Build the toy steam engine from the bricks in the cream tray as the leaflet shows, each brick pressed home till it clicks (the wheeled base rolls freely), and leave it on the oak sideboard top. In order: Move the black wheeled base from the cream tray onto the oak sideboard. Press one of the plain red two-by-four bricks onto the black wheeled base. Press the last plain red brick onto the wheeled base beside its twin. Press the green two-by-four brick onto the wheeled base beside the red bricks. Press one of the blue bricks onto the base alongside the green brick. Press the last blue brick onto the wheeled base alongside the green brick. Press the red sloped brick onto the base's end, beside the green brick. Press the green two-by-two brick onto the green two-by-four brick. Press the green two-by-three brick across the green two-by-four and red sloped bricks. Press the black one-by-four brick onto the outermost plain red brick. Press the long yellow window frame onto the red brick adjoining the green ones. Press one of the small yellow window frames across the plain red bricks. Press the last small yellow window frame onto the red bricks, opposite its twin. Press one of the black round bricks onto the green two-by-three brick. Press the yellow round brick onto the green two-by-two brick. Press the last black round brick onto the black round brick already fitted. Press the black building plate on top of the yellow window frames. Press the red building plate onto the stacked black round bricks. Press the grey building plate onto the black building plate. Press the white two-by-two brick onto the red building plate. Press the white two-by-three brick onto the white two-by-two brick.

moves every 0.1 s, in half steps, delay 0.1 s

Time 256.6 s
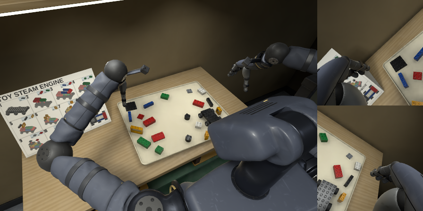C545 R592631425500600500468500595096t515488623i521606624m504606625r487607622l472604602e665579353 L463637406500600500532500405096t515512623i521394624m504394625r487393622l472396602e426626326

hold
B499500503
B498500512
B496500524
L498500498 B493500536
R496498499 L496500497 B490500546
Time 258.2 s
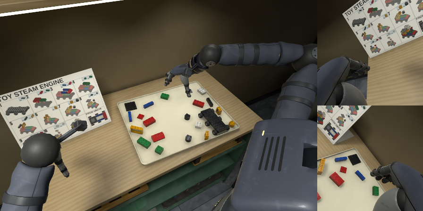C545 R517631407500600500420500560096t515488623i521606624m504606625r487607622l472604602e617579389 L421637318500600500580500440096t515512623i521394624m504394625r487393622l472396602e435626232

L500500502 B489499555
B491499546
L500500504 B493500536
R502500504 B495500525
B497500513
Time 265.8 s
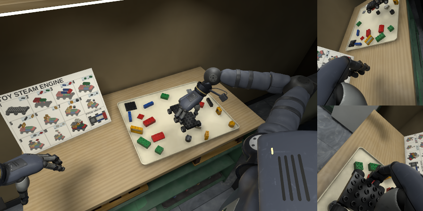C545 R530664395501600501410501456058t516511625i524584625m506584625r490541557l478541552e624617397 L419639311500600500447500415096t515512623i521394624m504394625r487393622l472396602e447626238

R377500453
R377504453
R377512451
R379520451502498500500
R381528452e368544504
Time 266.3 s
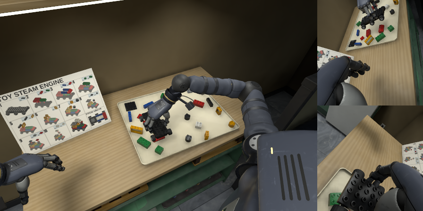C545 R496666382501600500411500455058t516511625i524584625m506584625r490542556l478542551e588637408 L419639311500600500447500415096t515512623i521394624m504394625r487393622l472396602e446626238

R383536454e378534493
R388548458
R396562461500498502500
R417576468
R441582477
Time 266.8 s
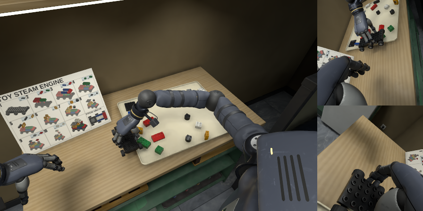C545 R465679371501600499412501453058t516511625i524584625m506584625r490542556l478542551e558647403 L419639311500600500447500415096t515512623i521394624m504394625r487393622l472396602e447626238

R468568490
R490546497
R500526502
hold
hold
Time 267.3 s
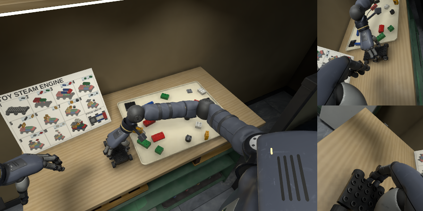C545 R459692368501600500412500453058t516511625i524584625m506584625r490542556l478542551e555652400 L419639311500600500447500415096t515512623i521394624m504394625r487393622l472396602e447626238

hold
R504504500506500503500
R504508498513498506500
R502510498
R502508500
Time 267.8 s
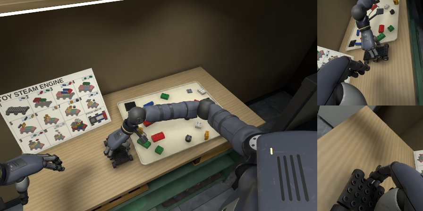C545 R459693368498600505412500453058t516511625i524584625m506584625r490542556l478542551e556652401 L419639311500600500447500415096t515512623i521394624m504394625r487393622l472396602e446626238

hold
R500502500
hold
hold
hold
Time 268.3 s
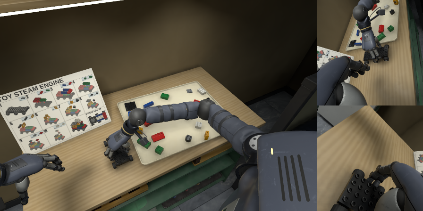C545 R459694368498600506412501453058t516511625i524584625m506584625r490542556l478542551e556653400 L419639311500600500447500415096t515512623i521394624m504394625r487393622l472396602e447626238

hold
Rt500516498i500492500m500492499
Rt501500500i500499500m500499500
Rt500499500i500501500m500501500
Rt500498500i500503500m500503500
R502500502t500497500i500504500m500504500
R500494500t500492500i500507500m500507500r500499502l500499501
R500474500t500494500i500505500m500505500r500497503l501498505
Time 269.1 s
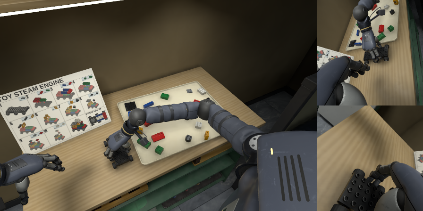C545 R459694369498600506412501453066t516507625i524588625m506588626r490542556l478542551e556653401 L419639311500600500447500415096t515512623i521394624m504394625r487393622l472396602e447626238

R500456498i500502500m500502500r500499506l500499503
R500456500t499500500i500499500r500499504l501498503
R500468500r500500503l501498503
R500484500r500500502
Rr500500502l500500502
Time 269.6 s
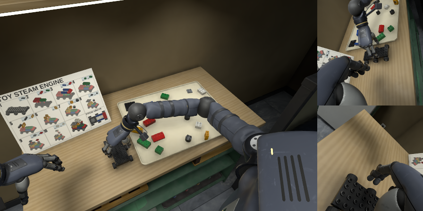C545 R459685368498600506412500453074t515502625i524591625m506591626r490540562l479539557e555649401 L419639311500600500447500415096t515512623i521394624m504394625r487393622l472396602e447626238

Rr500500502l500500502
Rr500500502
hold
Rt500499500i499502500m499494499
Rt500494500i496507500m498477491
Rt500489499i494512499m499458470r500500501
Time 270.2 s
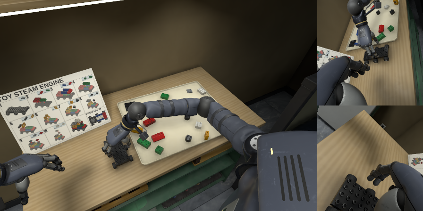C545 R459685368498600506412501453073t515500625i522594625m505582623r490540565l479538559e555649401 L419639311500600500447500415096t515512623i521394624m504394625r487393622l472396602e447626238

Rt500488499i493511499m501462456
Rt500492499i495507499m502479465l500501501
hold
Rm500498493
Rm500500495
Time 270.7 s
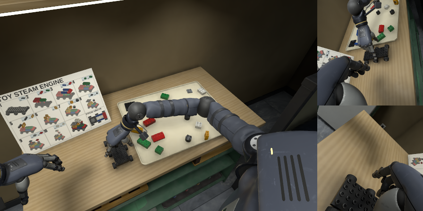C545 R459685368498600506412501453070t515488623i515604624m506543578r490540566l478539560e555649401 L419639311500600500447500415096t515512623i521394624m504394625r487393622l472396602e447626238

hold
Rt500506501i500498501
R505492509500506500500t500515501i500489501
R513486521500516500500t500515499i500488501e517486510
R520484532500524502500t500512495i500488496e530484514
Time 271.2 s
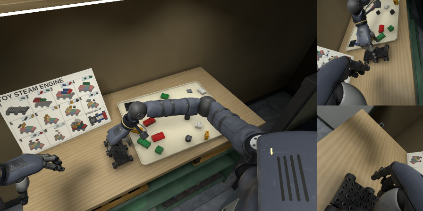C545 R460684370498600506409501458052t515502624i515594626m506544574r490540566l478539560e557648402 L419639311500600500447500415096t515512623i521394624m504394625r487393622l472396602e447626238

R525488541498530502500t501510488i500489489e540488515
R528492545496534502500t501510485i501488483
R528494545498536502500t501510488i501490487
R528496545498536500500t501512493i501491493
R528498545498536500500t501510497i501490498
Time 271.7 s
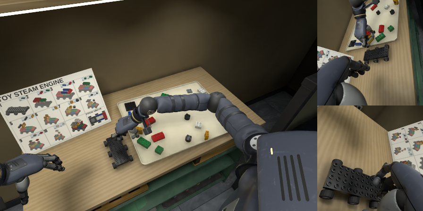C545 R468681382498600504401498488025t517519607i516575608m506543574r490540566l479539560e569646406 L419639311500600500447500415096t515512623i521394624m504394625r487393622l472396602e447626238

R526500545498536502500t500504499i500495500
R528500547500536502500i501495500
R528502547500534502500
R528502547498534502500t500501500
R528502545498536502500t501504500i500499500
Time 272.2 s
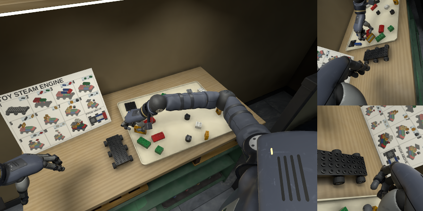C545 R475682395497600504402496522017t517524606i518567608m506543574r490540566l479539560e578644407 L419639311500600500447500415096t515512623i521394624m504394625r487393622l472396602e447626238

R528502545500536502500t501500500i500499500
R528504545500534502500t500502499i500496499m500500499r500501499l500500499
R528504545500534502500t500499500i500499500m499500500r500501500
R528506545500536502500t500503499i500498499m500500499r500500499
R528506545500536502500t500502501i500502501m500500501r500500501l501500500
